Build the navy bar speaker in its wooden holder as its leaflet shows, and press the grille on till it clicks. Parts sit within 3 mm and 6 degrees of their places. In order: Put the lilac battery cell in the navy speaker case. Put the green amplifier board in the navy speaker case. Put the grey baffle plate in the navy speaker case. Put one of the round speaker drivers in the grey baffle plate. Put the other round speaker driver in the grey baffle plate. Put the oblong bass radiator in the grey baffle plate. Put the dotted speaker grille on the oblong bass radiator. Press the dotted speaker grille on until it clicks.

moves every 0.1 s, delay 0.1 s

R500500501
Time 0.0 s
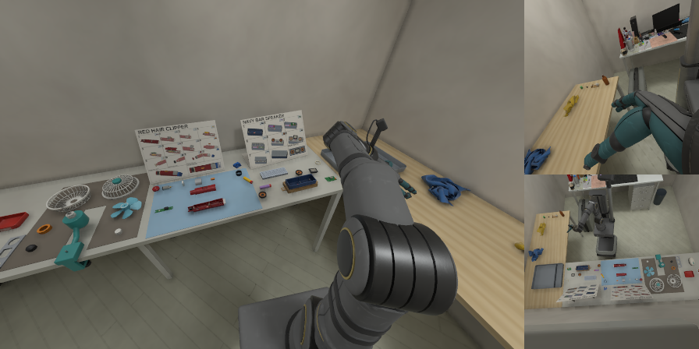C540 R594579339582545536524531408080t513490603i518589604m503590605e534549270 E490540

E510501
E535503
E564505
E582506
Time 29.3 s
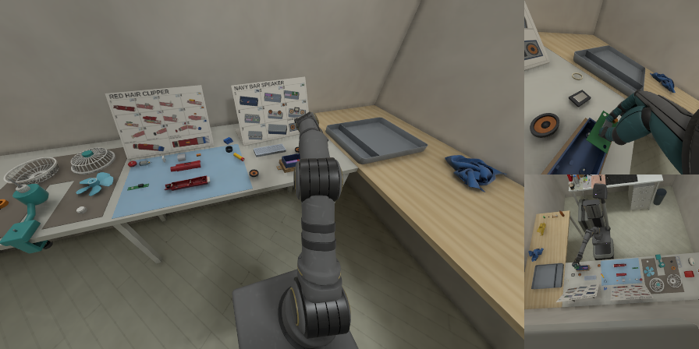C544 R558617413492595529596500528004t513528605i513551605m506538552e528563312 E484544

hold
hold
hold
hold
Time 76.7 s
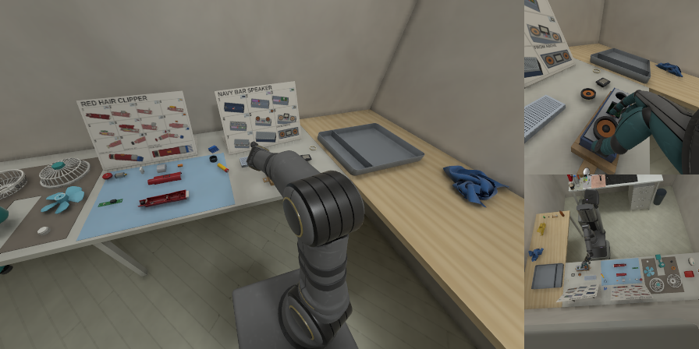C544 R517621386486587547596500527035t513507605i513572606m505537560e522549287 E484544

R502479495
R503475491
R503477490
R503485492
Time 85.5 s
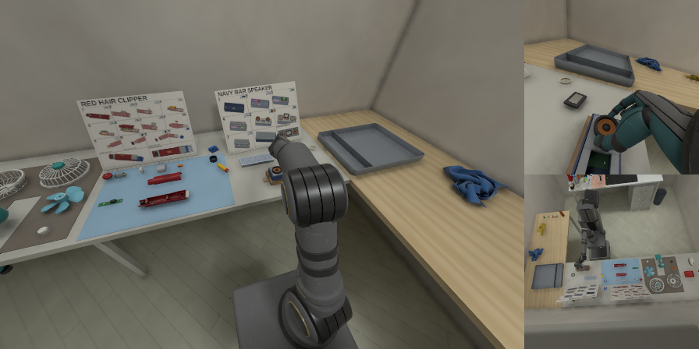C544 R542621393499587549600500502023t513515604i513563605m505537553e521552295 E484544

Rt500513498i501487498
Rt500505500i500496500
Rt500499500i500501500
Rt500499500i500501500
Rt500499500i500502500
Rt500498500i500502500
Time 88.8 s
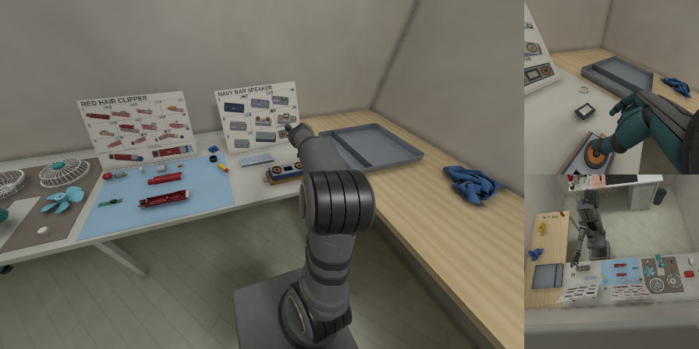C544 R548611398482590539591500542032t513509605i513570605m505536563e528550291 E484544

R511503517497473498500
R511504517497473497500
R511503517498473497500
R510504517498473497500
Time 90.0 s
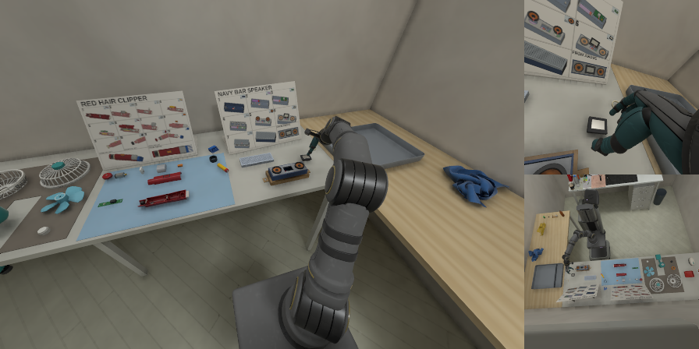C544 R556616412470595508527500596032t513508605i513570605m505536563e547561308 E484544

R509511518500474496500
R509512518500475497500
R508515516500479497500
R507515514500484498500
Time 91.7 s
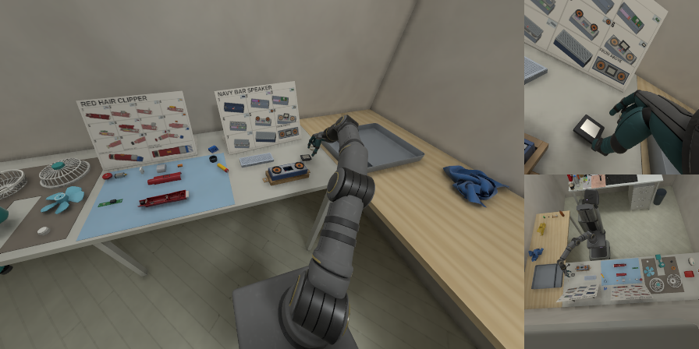C544 R560623420474596497488500599032t513508605i513570605m505536563e555579321 E484544

R500499500
hold
hold
R496506500501500499500
R492512500
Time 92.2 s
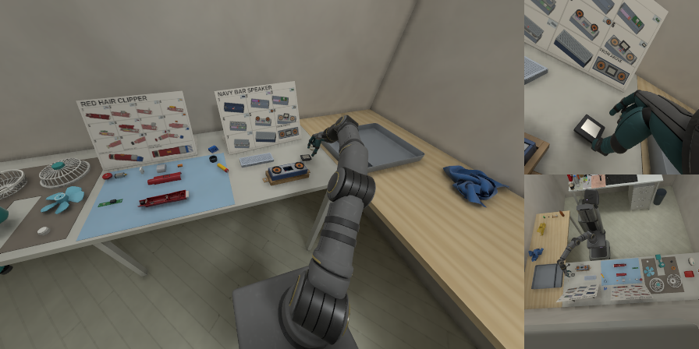C544 R560623420474597497488500599032t513508605i513570605m505536563e555579321 E484544

R489518500
R489521500
R491520500
R494516499
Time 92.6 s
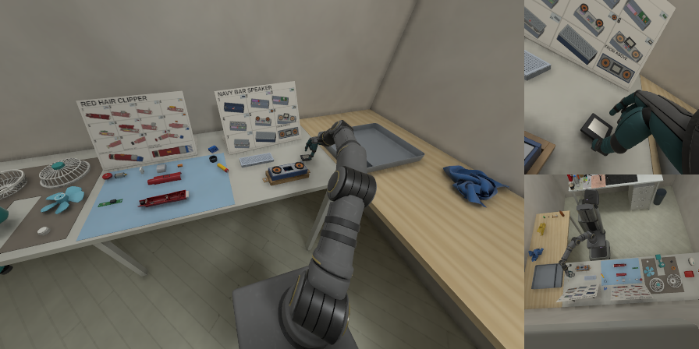C544 R557629420475597497488500599032t513508605i513570605m505536563e554577320 E484544

R497510500
R499505500
hold
hold
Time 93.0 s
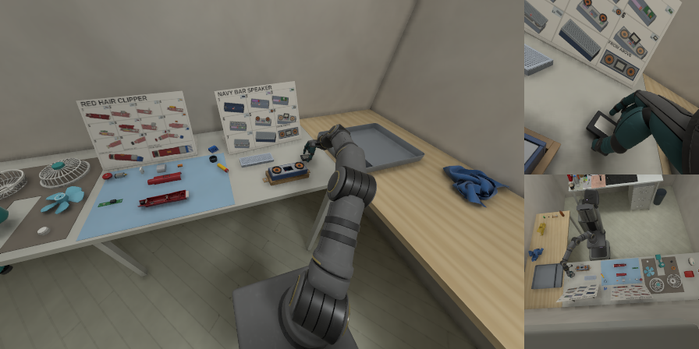C544 R556632420475597498488499599032t513508605i513570605m505536563e554577320 E484544

hold
Rt500502500i500497500
Rt500505500i500495500
hold
Rt500505500i500495500
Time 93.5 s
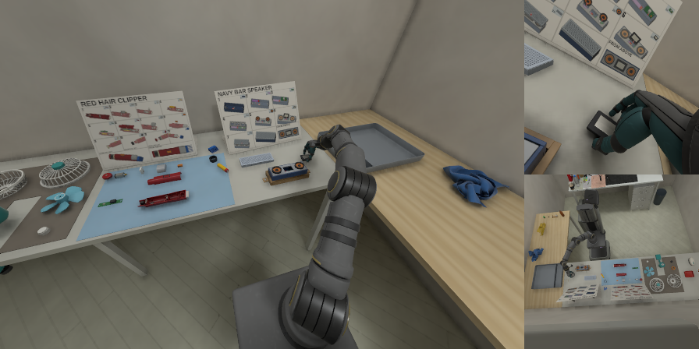C544 R556632420475597497488500599028t513511605i513567605m505536563e554577320 E484544

Rt500504500i500495500
Rt500504500i500495500
Rt500504500i500495500
Rt500503499i500497499
Rt500509498i501491498m500500498
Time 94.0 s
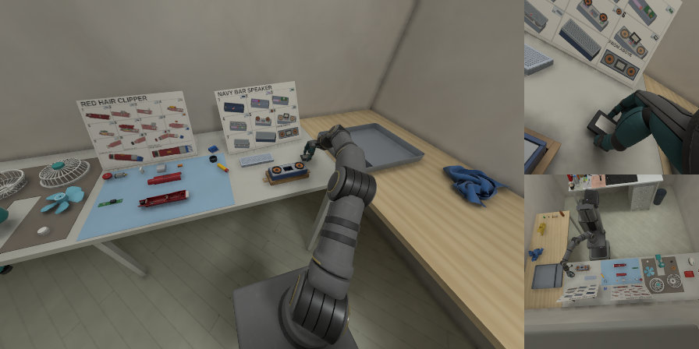C544 R556632420475597497488500599022t513515605i513562606m505536563e554577320 E484544

Rt501515497i502485497m500500497
Rt501516497i502485497
Rt501517496i502484496m500500497
Rt501517496m500500497
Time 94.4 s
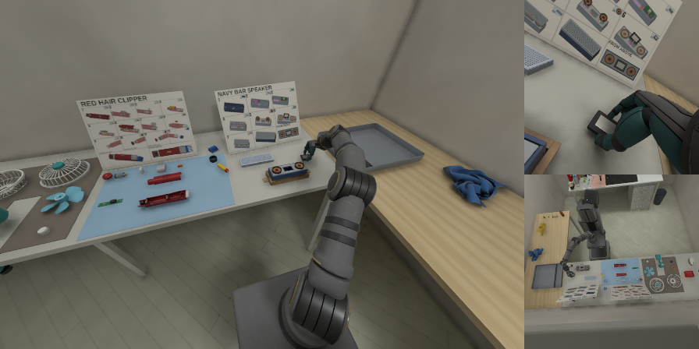C544 R556632420475597497488500599019t513516604i513560605m505536560e554577320 E484544

Ri501484496
Rm500500497
hold
hold
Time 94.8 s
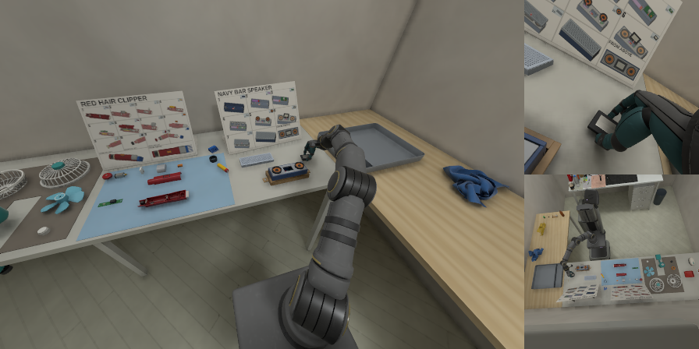C544 R556632420475597497488500599019t513517604i513560605m505536557e554577320 E484544

R498490498500499500500m500500498
R496480495
R491467488500498500500
R486459480500497500500m500501498
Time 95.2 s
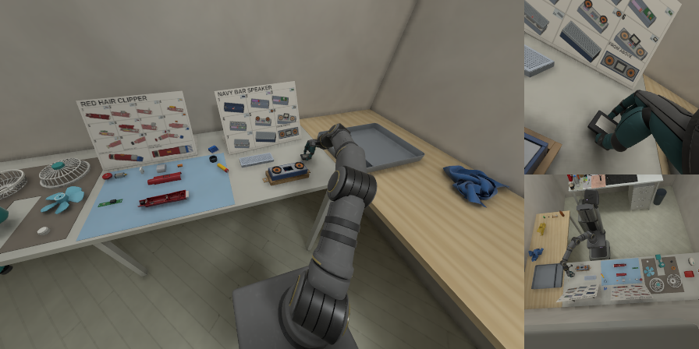C544 R555628419475597497488500599019t513517604i512560605m505537554e554575319 E484544

R477457471500496500500
R470460463500494500500
R463469456500493500500
R459479452499491500500
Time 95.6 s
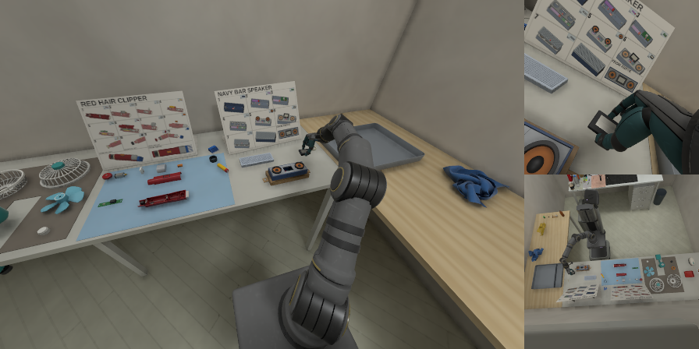C544 R548616410475597497483499599019t513517604i512560605m505537553e550563309 E484544

R458491452499491500500
R459500455499492500500
R466508463499494500500
R473513471
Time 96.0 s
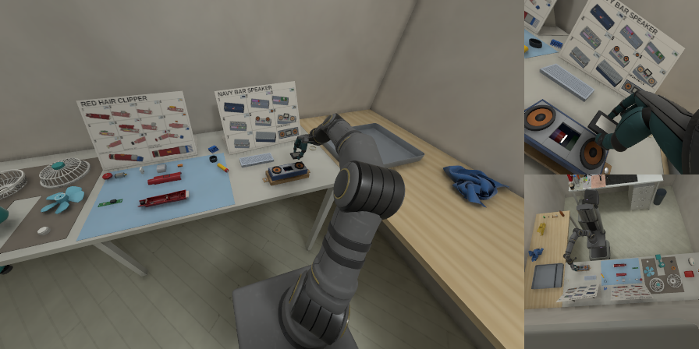C544 R535613396476597494475499597019t513517604i512560605m505537553e544554297 E484544

R483511482
hold
R497503497500499501500
hold
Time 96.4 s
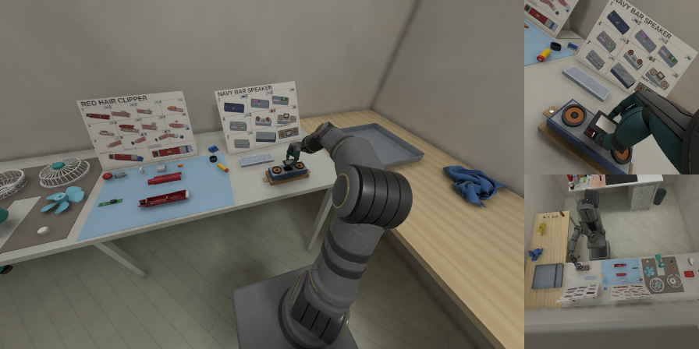C544 R530616390476597493472500596019t513517604i512560605m505537553e542552294 E484544

hold
hold
hold
R499506500
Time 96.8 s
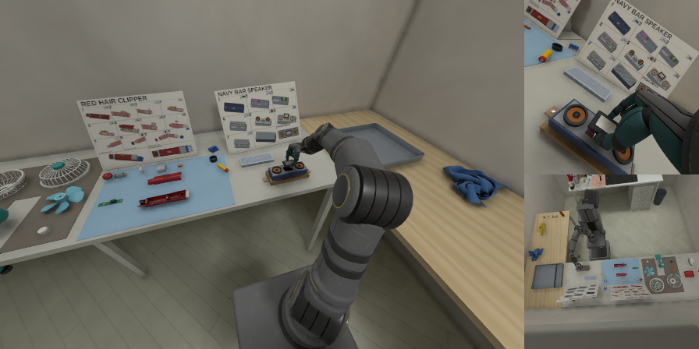C544 R530616390475597493472499596019t513517604i512560605m505537553e543552294 E484544

R499513500
R499515500501500500500
R499512500
R500507501
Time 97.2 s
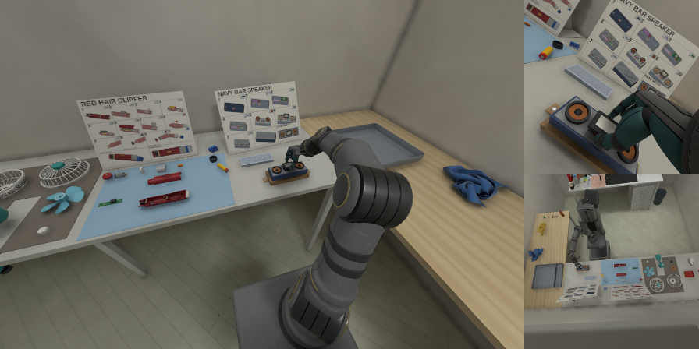C544 R530620390475597494472499596019t513517604i512560605m505537553e543552294 E484544

R500505500
hold
hold
hold
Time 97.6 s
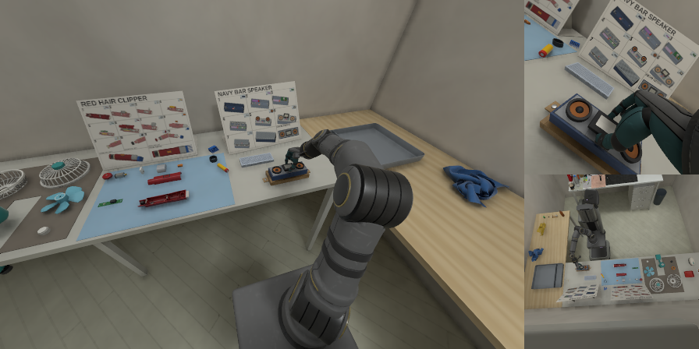C544 R530621390475597494472498596019t513517604i512560605m505537553e543553294 E484544

hold
Rt500508499i501492499
Rt499500500i500499500
Rt500499500i500501500
Rt500499500i500501500
Rt500499500i500502500
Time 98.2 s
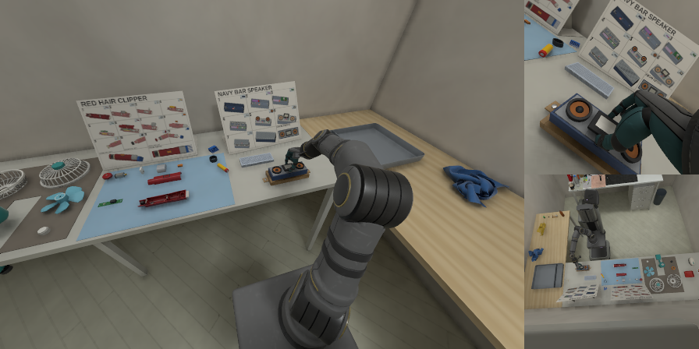C544 R530621390475597494472498596022t512515604i512562605m505537553e543553294 E484544

Rt500498500i500502500
Rt500493500i500507500m500499504
Rm500499506
Rt501496500i501504500m500499507
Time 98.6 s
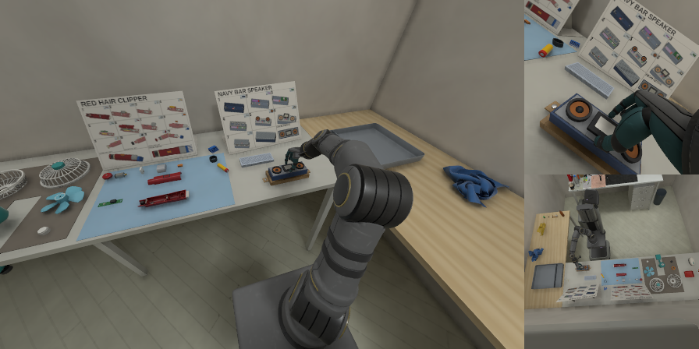C544 R530621390475597494472498596026t512513604i512565605m505537553e543553294 E484544

Rm500500505
R500496501m500500504
R501488501
R503480501
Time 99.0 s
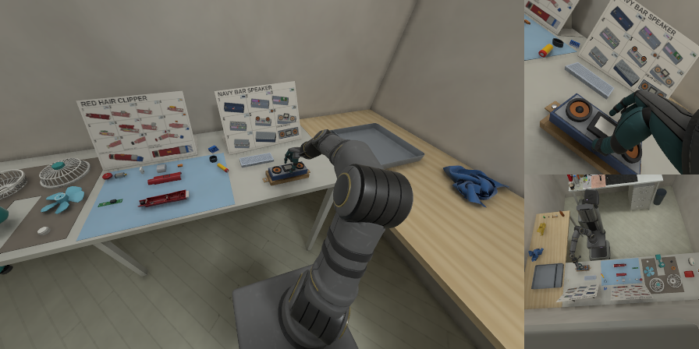C544 R530621390475597494472498596031t513509604i513569605m505536561e543553294 E484544

R505474501
R505477501
R504484501
hold
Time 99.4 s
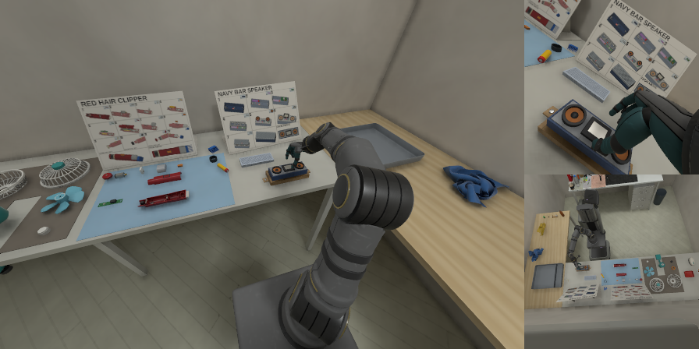C544 R531614390475597494472498596031t513509604i513569605m505536562e542552293 E484544

hold
hold
hold
R495495508499501502500t500497500i500503500
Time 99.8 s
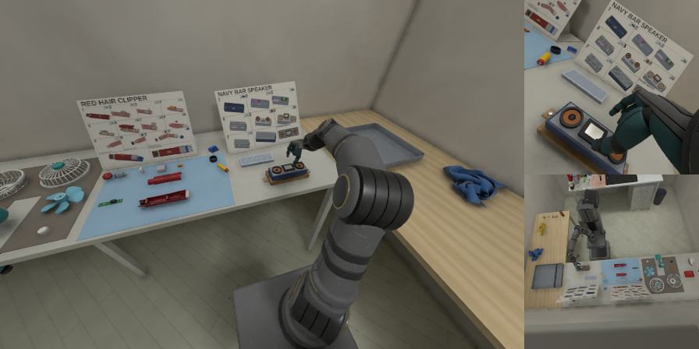C544 R531612390475597494472498596032t513509604i513569605m505536562e542552293 E484544

R488492516498501504500t500492500i500509500
R478494529497500509500t500490500i500511500
R469501539495500513500
R463511546494500517500
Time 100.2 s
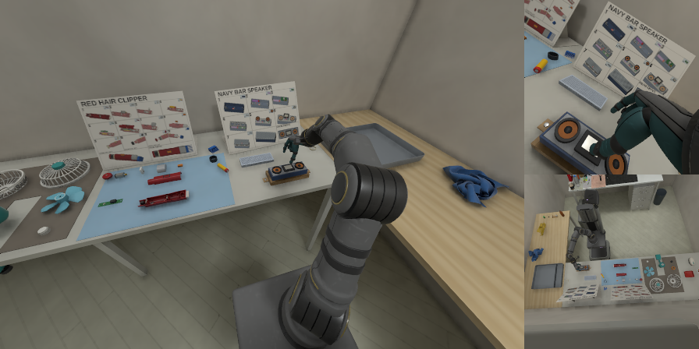C544 R526611397468594492472499596045t513500605i513580606m505536562e544555300 E484544

R459519549494500519500
R457526547494500519500
R458529543495500518500
R464529534496500514500
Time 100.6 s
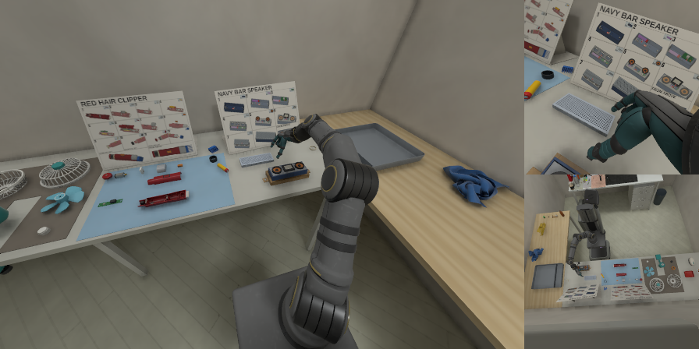C544 R513617412451586485472501596048t513498604i513581606m505536562e546568316 E484544

R471526525
R481518515499501505500
hold
hold
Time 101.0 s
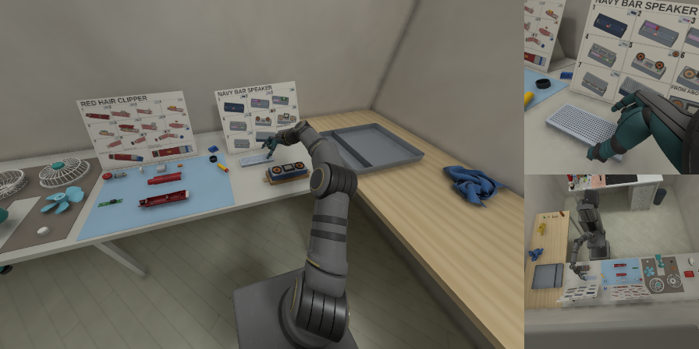C544 R505623418444581483472501596048t513498604i513581606m505536562e544577323 E484544

hold
hold
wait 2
R492504499
R484510498500499500500
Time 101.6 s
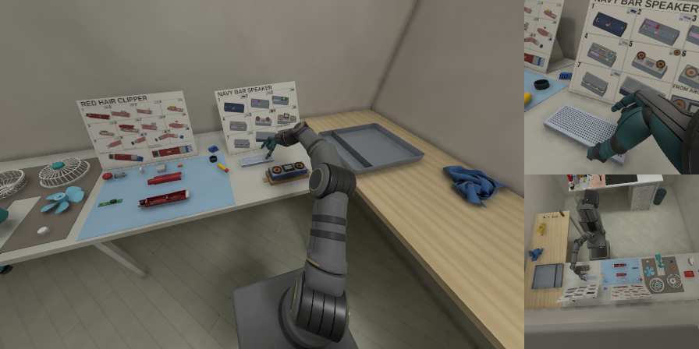C544 R505624418444581484473500596048t513498604i513581606m505536562e544577323 E484544

R477517497
R476520497
R480520497
R485517498501500501500
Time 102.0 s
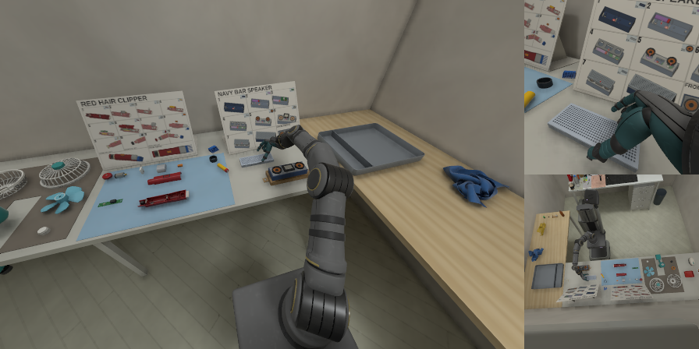C544 R498629417444581483472500596048t513498604i513581606m505536562e542577324 E484544

R491511498
R496506499
R499502499500500500500
hold
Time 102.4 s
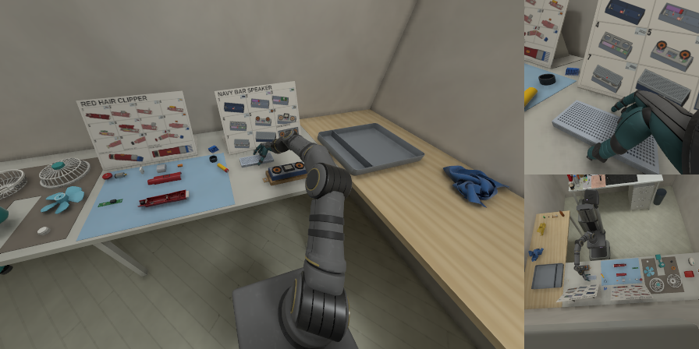C544 R495632417443581484472500596048t513498604i513581606m505536562e542578324 E484544

R500500500
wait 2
Rt500503500i500498500
Rt500505500i500496500
Ri500496500
Rt500505500i500496500
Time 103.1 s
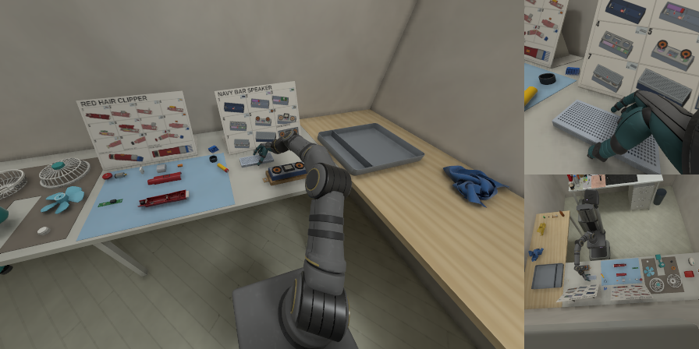C544 R495632417443581483472500596043t513501605i513578606m505536562e542578325 E484544

Rt500504500i500496500
Rt500504500i500496500
Rt500504500i500496500
Rt499500500i500499500
Rt500506500i500494500
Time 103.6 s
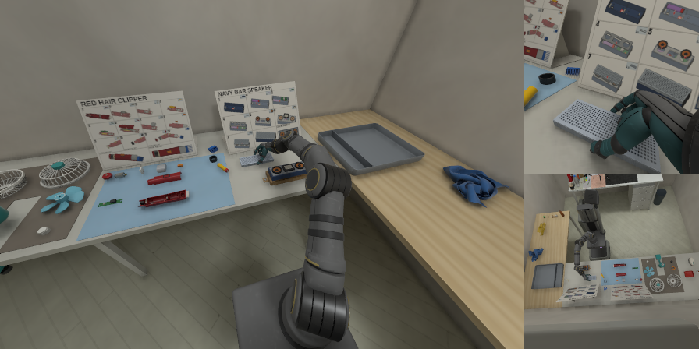C544 R495632417443581483472500596036t513506604i513573605m505536562e542578325 E484544

Rt501512500i501487500m500500498
Rt501517499i501484499m500500497
hold
Rt501517498i501483498m500500497
Rm500500497
hold
Rm500500497
hold
R501498500
R504491499m500501498
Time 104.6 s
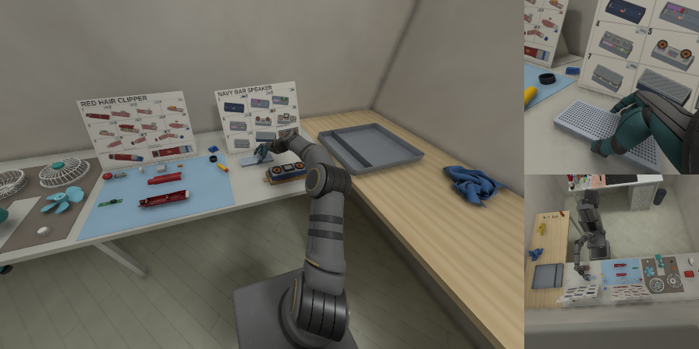C544 R495632417443581483472500596035t513507604i513572605m505536555e542578325 E484544

R508481497
R516470493
R525461489
R535458483
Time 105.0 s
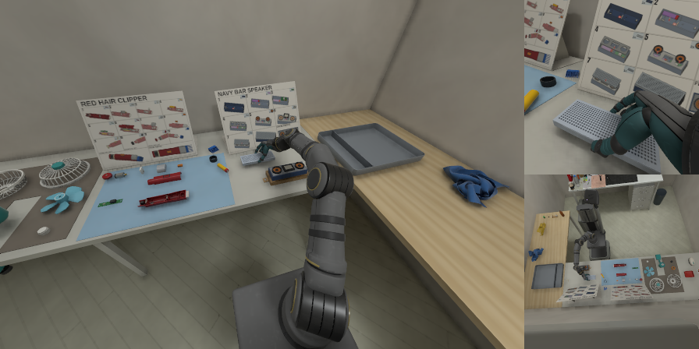C544 R498627416443581483472500596035t513507604i513572605m505537553e543574322 E484544

R542460477
R549467472
R552475467
R552486465
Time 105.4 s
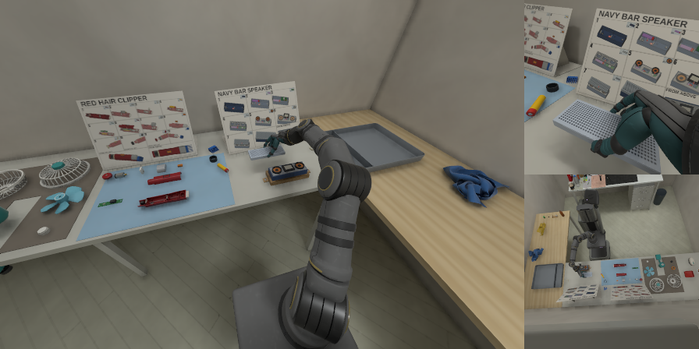C544 R509616410443581484472500596035t513507604i513572605m505537553e547568316 E484544

R549495465
R540505470
R529511476
R516510484
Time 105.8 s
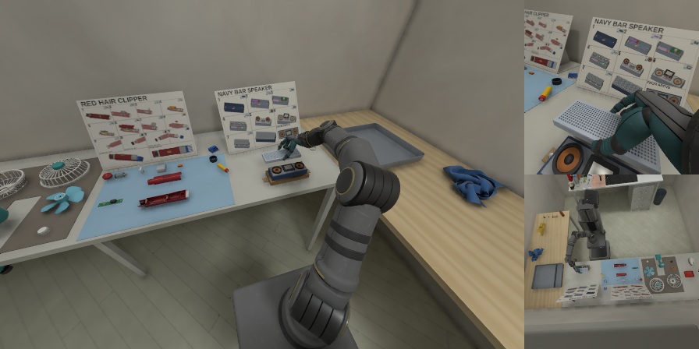C544 R525613399443581484472499596035t513507604i513572605m505537553e553561305 E484544

R508506492
R503503497
hold
hold
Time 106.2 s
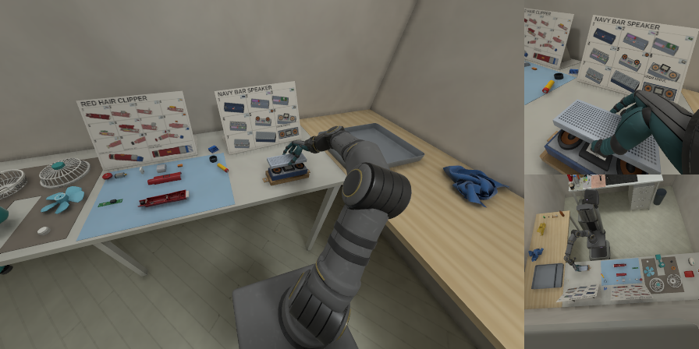C544 R528615396443581484472500596035t513507604i513572605m505537553e553561304 E484544

hold
hold
R502502492500501500500
R503505485501501499500
R504509482
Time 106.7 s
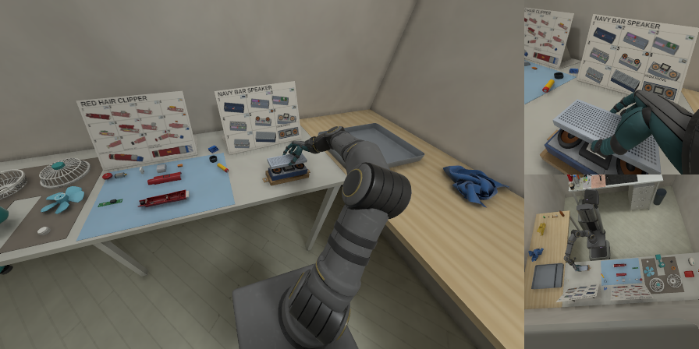C544 R529616395443581484472500596035t513507604i513572605m505537553e553560303 E484544

R503512485
R502513490
R500511495
R500508498
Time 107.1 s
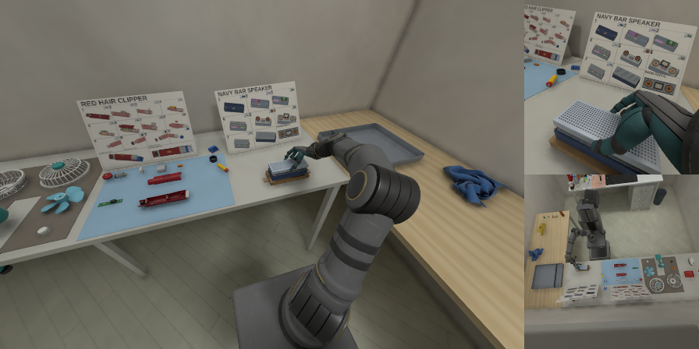C544 R530619390444581485473499596035t513507604i513572605m505537553e553558300 E484544

R500506500
hold
R500502500
hold
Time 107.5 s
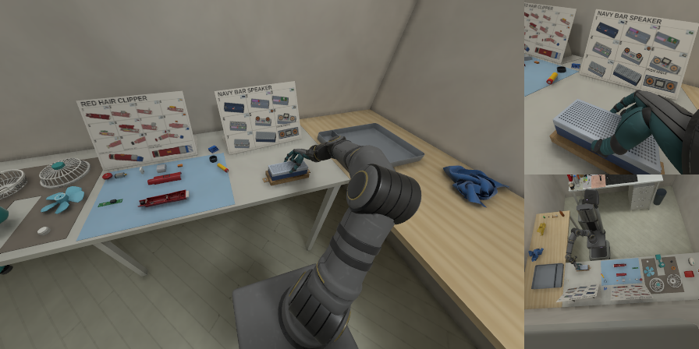C544 R530621390444581485473499596035t513507604i513572605m505537553e553558300 E484544

hold
Rt500509500i500492500
Rt499500500i500499500
Rt500499500i500501500
Rt500498500i500501500
Rt500498500i500502500
Rt500497500i500502500
Rt500495500i500505500m500499503
Ri500504500m500499506
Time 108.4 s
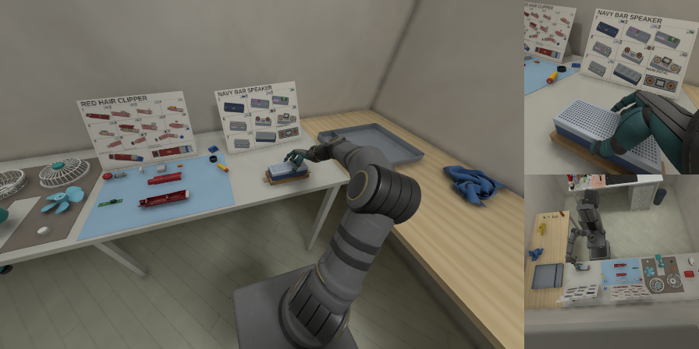C544 R530622390444581485472499596040t513503604i513575605m505537553e553558300 E484544

Rm500499506
Rt500499500m500500505
R500496500501501499500t499500500m500500504
R500488500502501497500
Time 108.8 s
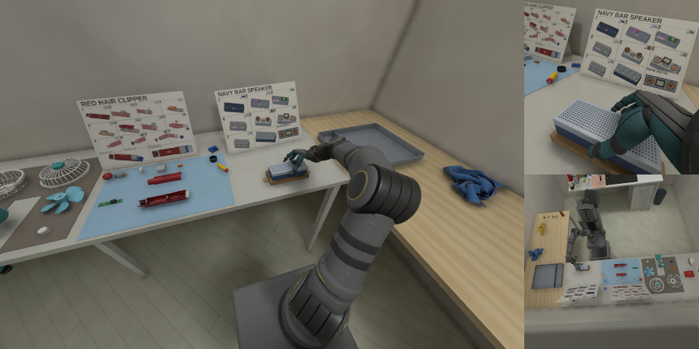C544 R530622390444581485473499596045t513500604i513579605m505536560e553558300 E484544

R499484500504501492500
R498485500506500486500
R497488499507500481500
R497490499509501478500
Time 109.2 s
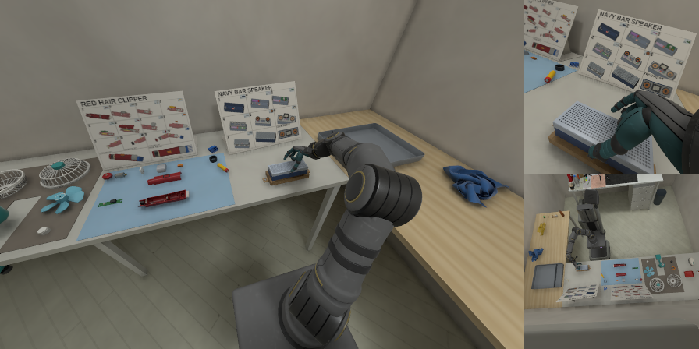C544 R529617390454588490473497596045t513500604i513579605m505536562e549555296 E484544

R497492499509501476500
R497492499510501476500
R497494499508501479500
R498494499507501483500
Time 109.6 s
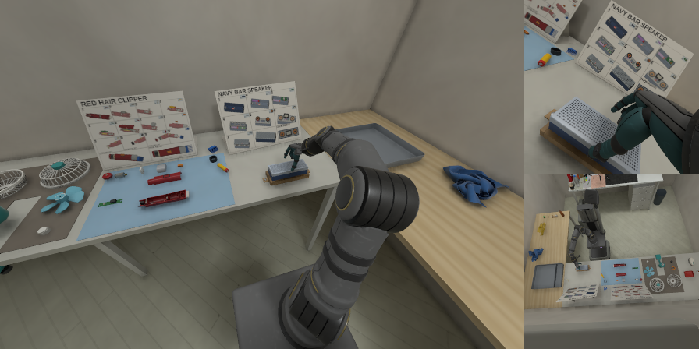C544 R529615390477597499473494596045t513500604i513579605m505536562e542551291 E484544

R499496500505501488500
R500497500503500492500
hold
hold
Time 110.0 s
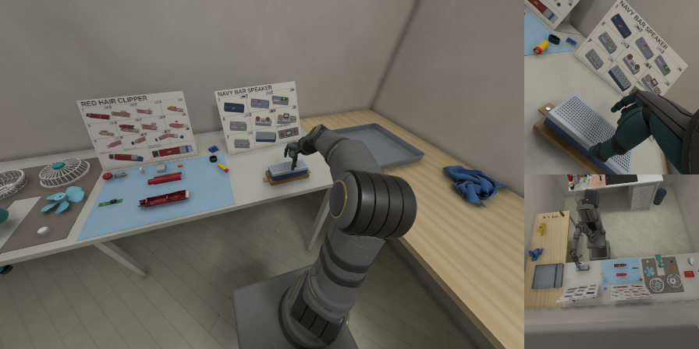C544 R529614390488599503473493596045t513500604i513579605m505536562e539550288 E484544

hold
R500500501
hold
Rt504502501i500502500m500500501
Rt524515501i501512497m499502515
R500500500t544537491i505528488m498523538
